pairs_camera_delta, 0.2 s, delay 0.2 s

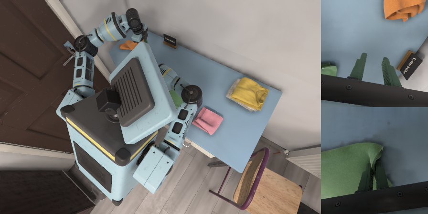R -31 -119 1044, 20 43 88, -83 -40 39, 8. L -105 -415 1002, 19 26 95, 41 -90 16, 34. Base. Camera 1746, -10 -38 -92

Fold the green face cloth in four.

R: position x=+4 y=+3 z=+3 rotation rx=+0.0 ry=+0.1 rz=+0.0 grip=-4 | L: position x=+0 y=+0 z=+0 | base forward=+0 left=+0 turn_left=+0.0
